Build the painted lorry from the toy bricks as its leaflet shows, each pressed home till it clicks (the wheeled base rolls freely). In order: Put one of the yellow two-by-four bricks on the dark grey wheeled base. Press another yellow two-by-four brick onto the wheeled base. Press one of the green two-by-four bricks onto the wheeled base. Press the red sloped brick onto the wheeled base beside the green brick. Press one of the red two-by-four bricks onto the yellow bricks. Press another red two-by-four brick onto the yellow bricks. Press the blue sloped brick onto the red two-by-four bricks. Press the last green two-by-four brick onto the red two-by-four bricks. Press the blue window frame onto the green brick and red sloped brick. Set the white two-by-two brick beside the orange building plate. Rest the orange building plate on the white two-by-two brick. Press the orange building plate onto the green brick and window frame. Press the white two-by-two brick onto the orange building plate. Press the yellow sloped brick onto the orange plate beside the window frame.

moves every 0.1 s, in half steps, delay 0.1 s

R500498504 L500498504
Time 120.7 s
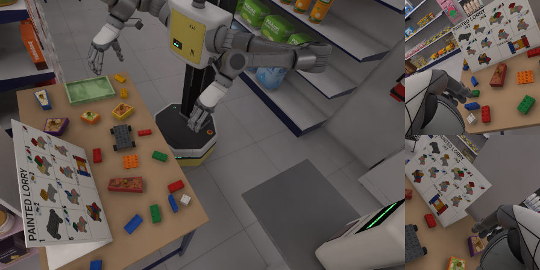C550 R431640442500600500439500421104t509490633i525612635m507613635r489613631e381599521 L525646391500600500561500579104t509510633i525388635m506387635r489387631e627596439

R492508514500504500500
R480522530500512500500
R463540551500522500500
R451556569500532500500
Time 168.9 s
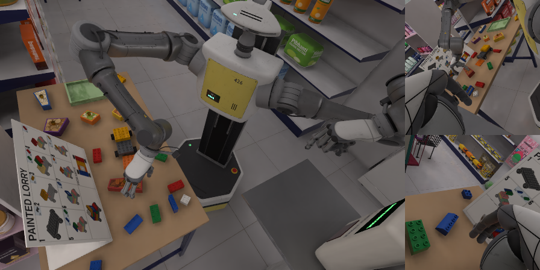C550 R477692339499600501447500415081t511502634i525599636m507600635r490544571e432597407 L618620348500600500600499491055t511498634i516400636m507453580r489456571e699622380

R529506464498448498500
R529506466498448498500
R528508468500448496500
R528512470500448496500
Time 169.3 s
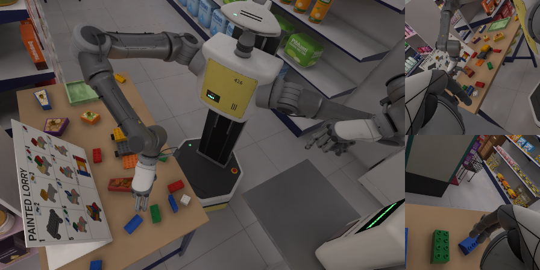C550 R484693330498600500485500401081t511502634i525599636m507600635r490544571e432598406 L618620348500600500600499491055t511498634i516400636m507453580r489456571e699622380

R526514470498450498500
R522516474498458498500
R518516480498468496500
R512518488498480496500
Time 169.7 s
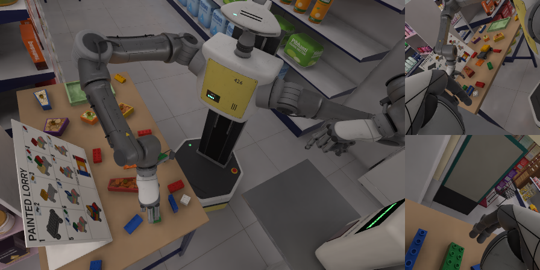C550 R490696323498600500522501403081t511502634i525599636m507600635r490544571e434602403 L618620348501600500600499491055t511498634i516400636m507453580r489456571e699622380

R504518494498488498500
R500510500
hold
R500498504500500498500
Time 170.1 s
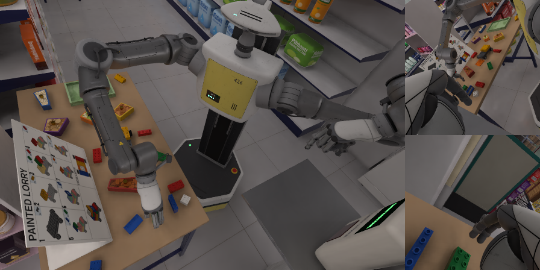C550 R491700321499600500533500406081t511502634i525599636m507600635r490544571e434607402 L618620348501600500600499491055t511498634i516400636m507453580r489456571e699622380

hold
hold
hold
hold
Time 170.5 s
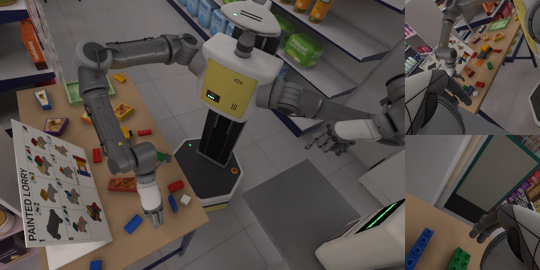C550 R492700321500600500533500406081t511502634i525599636m507600635r490544571e433607402 L618620348501600500600499491055t511498634i516400636m507453580r489456571e699622380

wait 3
R500518504t501504500i500497500m500496500
R502536504t501506500i500496500m500495500e510516486
R502542504t501506500i500496500m500495500e510518486
R502534502500500500500t501506500i500496500m500495500e506526488
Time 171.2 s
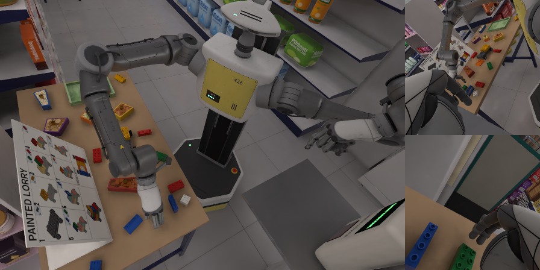C550 R492705321500600500533500406073t511506634i525596636m507596635r490544571e434609401 L618620348501600500600499491055t511498634i516400636m507453580r489456571e699622380

R500524502t501505500i500496500m500495500e504520492
R498514504t501505500i500496500m500495500
Rt501505500i500496500m500495500
R500500502i500496500m500495500
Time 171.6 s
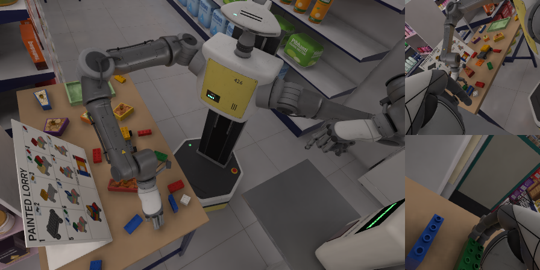C550 R492710321500600500533500406063t512512634i525591636m507590635r490544571e435613399 L618620348501600500600499491055t511498634i516400636m507453580r489456571e699622380

Rt500499500i500496500m499500500
Ri500495500m500501500
Rt501513500m500494499r500500499
Rt502528496i499489499m500486497r500500497
R498494504t503539492i499484498m500482496
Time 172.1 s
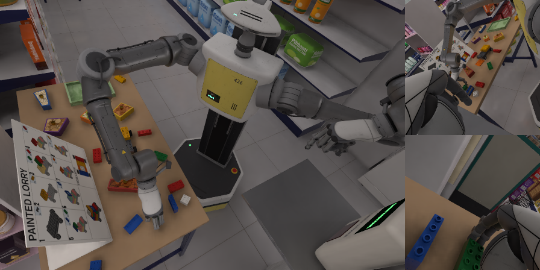C550 R492710321500600500533500406061t512512634i525588636m507589635r490544571e435613399 L618620348500600500600500491055t511498634i516400636m507453580r489456571e699622380

R496480506500502500500t503537492i499483498r500500497
R490462510500506500500t503537491i499481497m499480495r500500497
R468444528500516500500t503537491r500500497
R445434549500526500500t503537491r500500497
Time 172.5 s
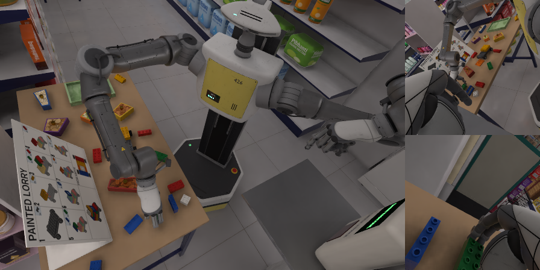C550 R491706322500600500531500405057t513515634i526588636m507588635r490544567e434610401 L618620348501600500600499491055t511498634i516400636m507453580r489456571e699622380

R429444565500534500500t503537491r500501497
R421456573500540500500t503537490r500501497
R419464575502544500500t503537490r500501497
R419468575502544500500t503537490
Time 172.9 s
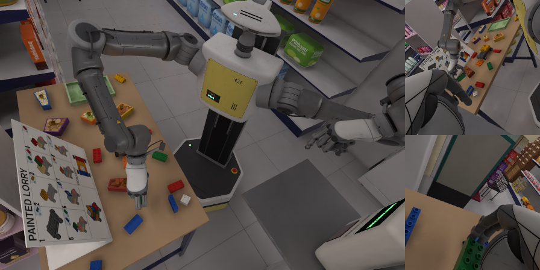C550 R476695334500600499507499400057t513514634i526588636m507588635r489545563e425599416 L618620348500600500600500491055t511498634i516400636m507453580r489456571e699622380

R419470577502544502500t503537491r499501498
R419472579502546502500t503537491e475476578
R417474579502546502500t503537491r500502499e479478578
R417476577502544502500t503537491e483484578
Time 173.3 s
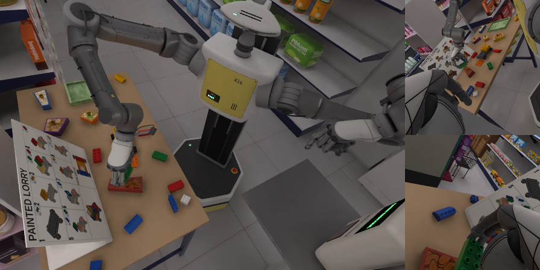C550 R459688351500600499473499404057t513514634i526588636m507588635r489546561e417594435 L618620348500600500600500491055t511498634i516400636m507453580r489456571e700622380

R423480571502540500500t503537491e487488574
R433486561502536500500t503537491
R449490545502526500500t503537491
R468494530502516500500t503537491
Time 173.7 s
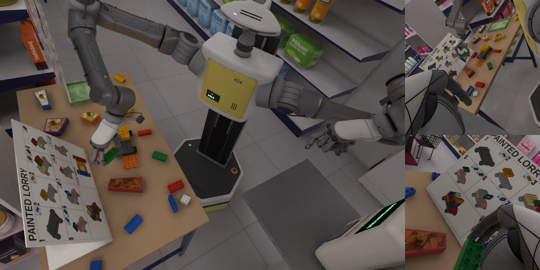C550 R442684366500600499445499416057t513514634i526588636m507588635r489547560e414591452 L618620348500600500600500491055t511498634i516400636m507453580r489456571e700622380

R484498516502508502500t503537491
Rt503537491
R500498502t503537491i498482497
Rt503537491
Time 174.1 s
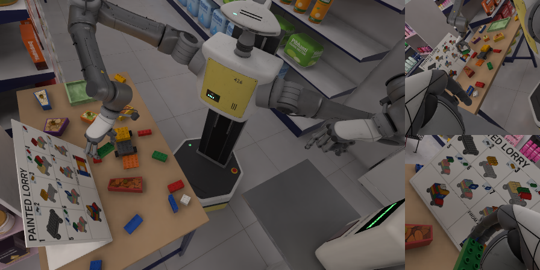C550 R438683370500600500439499421057t513514634i526588636m507588635r489547560e414591456 L618620348501600500600499491055t511498634i516400636m507453580r489456571e700622380

Rt503537491 B499501500
Rt503537491 B496507500
Rt503537491 B489519501
Rt503537491 B481531501
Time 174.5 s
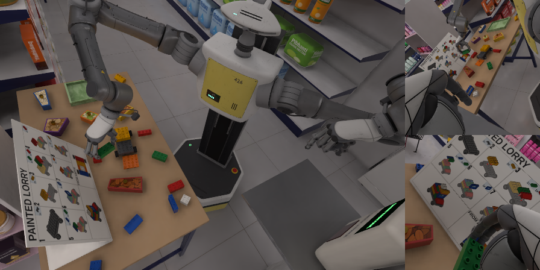C550 R438683370500600500439500421057t513514634i525588635m507588635r489547560e415591456 L619620348501600500600499491055t511498634i516400636m507453580r489456571e701622380

Rt503537491 B474540500
Rt503537491 B471545501
Rt503537491 B471546501
Rt503537491 B474542501
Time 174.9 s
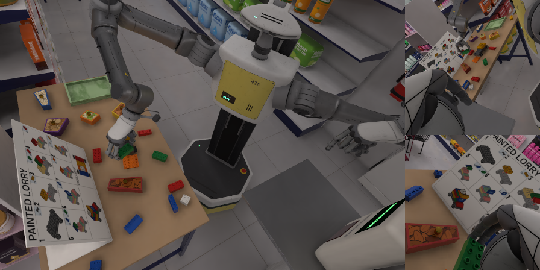C550 R459682370499600500440499420057t513514634i525588635m507588635r489547560e435591457 L640620349500600500600500492055t511498634i516400636m507453580r489456571e721622382

Rt503537491 B479534500
Rt503537491 B486524500
Rt503537491 B493511500
Rt503537491
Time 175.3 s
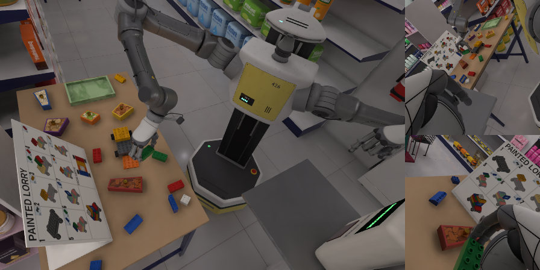C550 R477682371499600500440499420057t513514634i525588635m507588635r489547560e452591457 L658620350500600500600500492055t511498634i516400636m507453580r489456571e738622382

R494502504500500498500t503537491
Rt503537491
Rt503537491
Rt503537491
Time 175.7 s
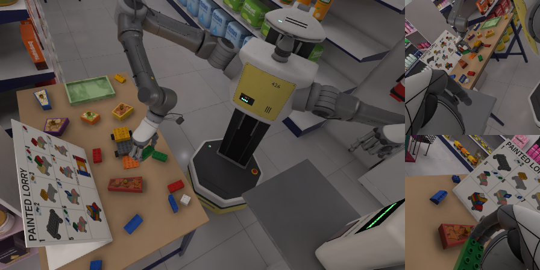C550 R477683371500600500439500420057t513514634i525588635m507588635r489547560e453591458 L657620350501600500600499492055t511498634i516400636m507453580r489456571e739622382

Rt503537491
Rt503537491
Rt503537491
Rt503537491
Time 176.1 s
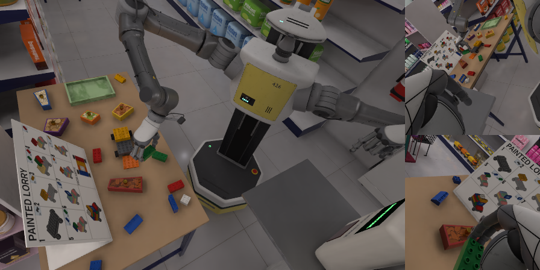C550 R477683371500600500440500420057t513514634i525588635m507588635r489547560e453591457 L658620350500600500600500492055t511498634i516400636m507453580r489456571e739622382

R498498504t503537491
R486502514500508500500t503537491
R468508528500518500500t503537491
R447516543500528500500t503537491
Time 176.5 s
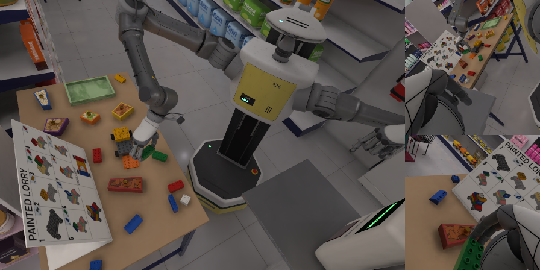C550 R476683372500600500438500422057t513514634i525588635m507588635r489547560e453591459 L658620350501600500600499492055t511498634i516400636m507453580r489456571e739622382

R431522555500538500500t503537491
R423522561500542500500t503537491m500481496
R421520563500540500500t503537491e499508544
R429522557500536500500t503537491
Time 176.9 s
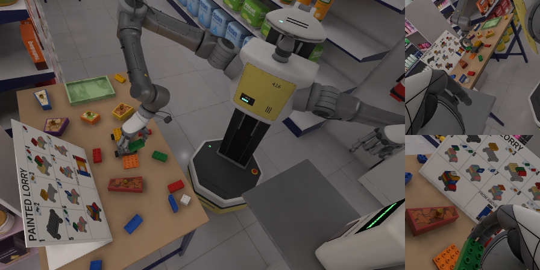C550 R462688383500600500419500441057t513514634i525588635m507588635r489547560e451594468 L658620350500600500600500492055t511498634i516400636m507453580r489456571e739622382

R441526547500528502500t503537491
R462526531500518502500t503537491m499481495
R484522514t503537491
R496512504t503537491
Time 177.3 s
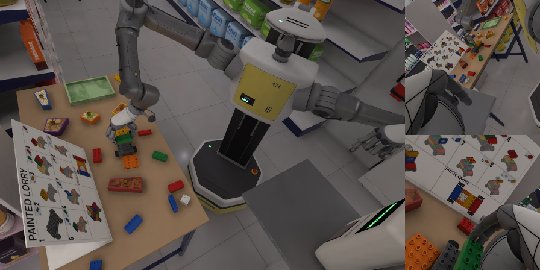C550 R449693393500600500409500459057t513514634i526588635m507588635r489547560e451597475 L658620350501600500600499492055t511498634i516400636m507453580r489456571e739622382

Rt503537491
R502498502t503537490
Rt503537490
Rt503537491
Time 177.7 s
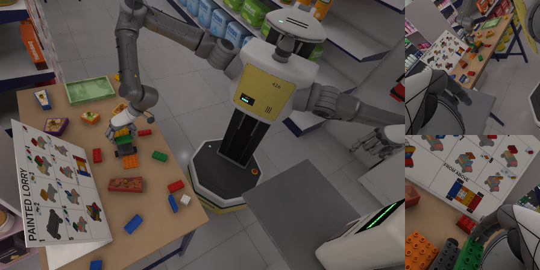C550 R449695393500600500408500460057t513514634i526588635m507588635r489547560e451597474 L658620350501600500600499492055t511498634i516400636m507453580r489456571e739622382

Rt503537491
Rt503537491
R500500500t503537491
Rt503537491
Rt503537491
Rt503537491
Rt503537491
R500498502500502500500t503537491
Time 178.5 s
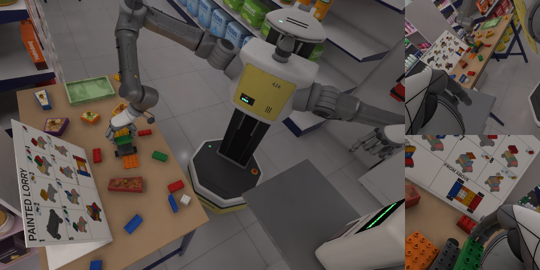C550 R449695393500600500408500460057t513514634i526588635m507588635r489547560e451597474 L658620350501600500600499492055t511498634i516400636m507453580r489456571e739622382

R498500504500504500500t503537491
R496506504t503537491
R498512504t503537491
R500514504t503537491
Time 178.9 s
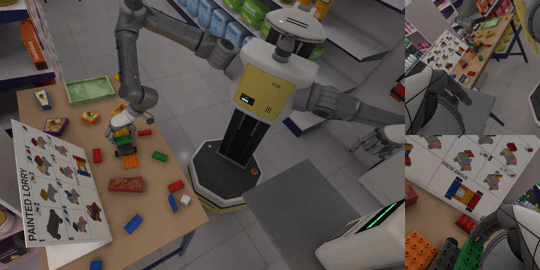C550 R448696393500600500408500461057t513514634i526588635m507588635r489547560e451598473 L658620350501600500600499492055t511498634i516400636m507453580r489456571e739622382

R498514506t503537491
R498512506t503537491
R498508506t503537491
R500506506t503537491
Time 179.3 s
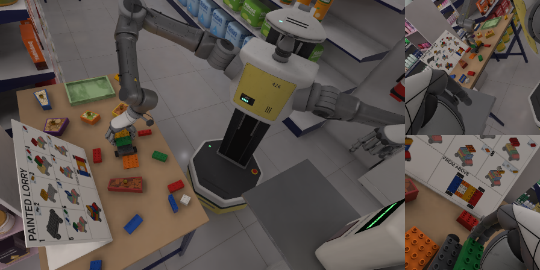C550 R448699394500600500408500461057t513514634i526588635m507588635r489547560e450599473 L658620350501600500600499492055t511498634i516400636m507453580r489456571e739622382

R500506504t503537491
R500508502t503537491
R500508502t503537491
R502508502t503537491
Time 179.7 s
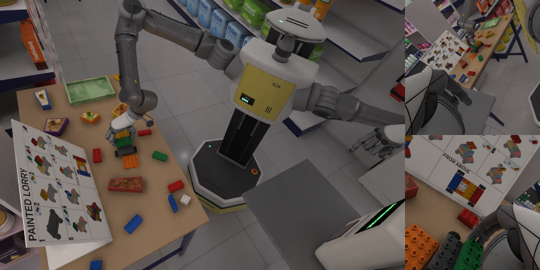C550 R447701395500600500408500461057t513514634i526588635m507588635r489547560e450600472 L658620350501600500600499492055t511498634i516400636m507453580r489456571e739622382

R502508500t503537491
R502512500t503537491
R500522502t503537491
R500528504t503537491
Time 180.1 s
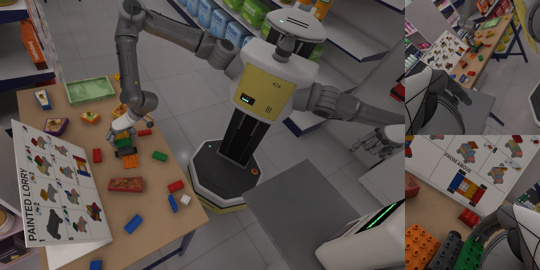C550 R448702394500600500408499461057t513514634i526588635m507588635r489547560e450600471 L658620350500600500600500492055t511498634i516400636m507453580r489456571e739622382

R500530506t503537491
R498528506t503537491
R498528506t503537491
Rt503537491
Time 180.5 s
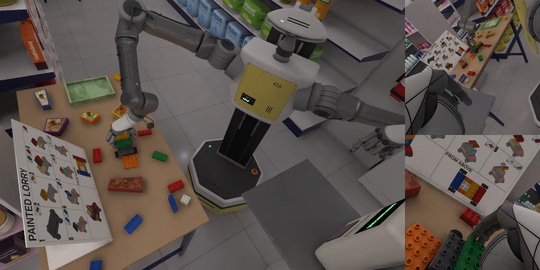C550 R448703394499600499408499461057t513514634i525588635m507588634r489547560e450601470 L658620350500600500600500492055t511498634i516400636m507453580r489456571e739622382

Rt503537491
Rt503538491
R500524508t502531494i499486498m499485497
R500514508t501512499i500495500m500494500
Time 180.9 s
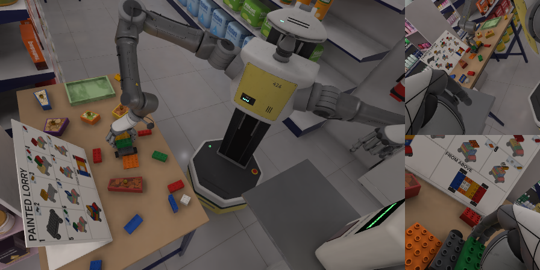C550 R448703394499600499408499461057t513514634i525587635m507588634r489547560e450601470 L658620350500600500600500492055t511498634i516400636m507453580r489456571e739622382

R500502506t500499500i500500501m500499500
R500500504i500501500m500500501
R500500504t500499500m500501500
hold
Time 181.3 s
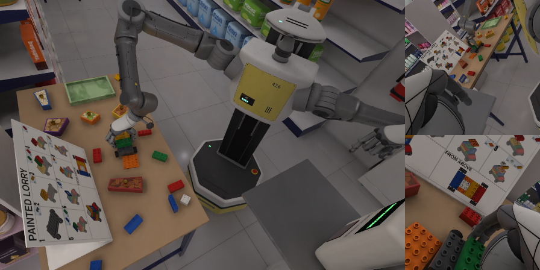C550 R447703394500600500408500461061t512511634i526589635m507589635r489547560e450601471 L657620350501600500600499492055t511498634i516400636m507453580r489456571e739622382

Rt500499500i500502500m500502500
Rt499494500i500506500m500506500r500499503
Rt499492500i500510500m500510500r500499505
Rt499491500i500510500m500510500r500499506
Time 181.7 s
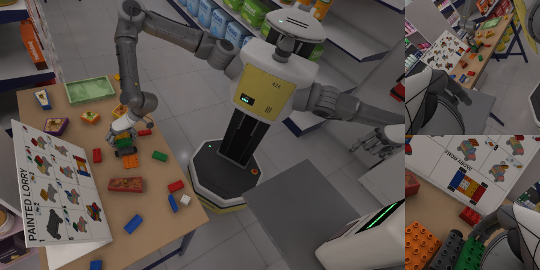C550 R447703394500600500408500461069t512508634i526594635m507594635r489546562e450601471 L658620350501600500600499492055t511498634i516400636m507453580r489456571e739622382

Rt499495500i500505500m500505500r500499506
Rt500503500i500497500m500499500r500498507
R502490502i500494500m500495500e502490498
R502478502t500503500i500498500m500499500r500499502
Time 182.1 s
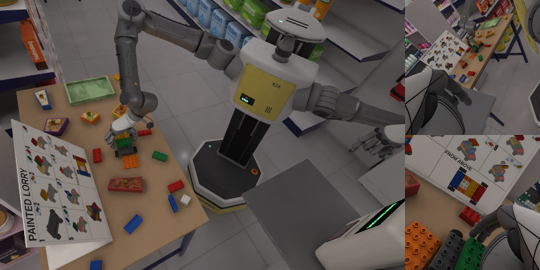C550 R448703394500600500408500461079t511504634i526598635m507600635r489544570e450601471 L658620350501600500600499492055t511498634i516400636m507453580r489456571e739622382

R504460508t500509500i500495500m500495500r500500499
R506446514t500501500i500499500m500498500r500499500
R519446538500502500500
R535458567500504500500r500500501
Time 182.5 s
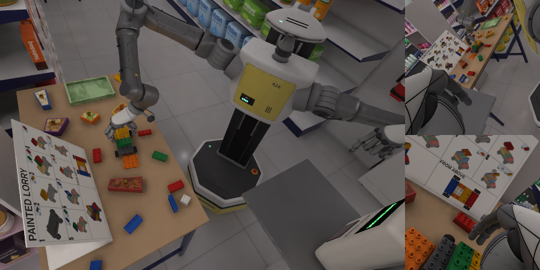C550 R449694397500600500408500462069t512509634i526594635m507595635r489543571e451597476 L658620350501600500600499492055t511498634i516400636m507453580r489456571e739622382

R547478583500504500500
R555500585502506498500
R555526569502506498500
R547548547
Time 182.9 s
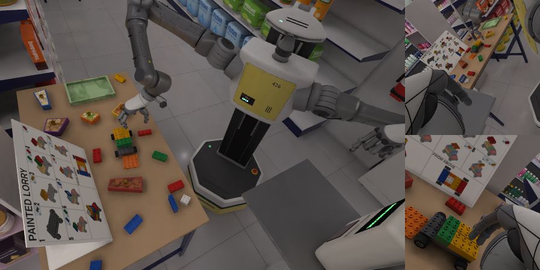C550 R459691414500600499406500465072t511507634i526595635m507595635r489544572e454596492 L658620350501600500600499492055t511498634i516400636m507453580r489456571e739622382

R532550526e490510468
R516538514
R506520506
R504508504
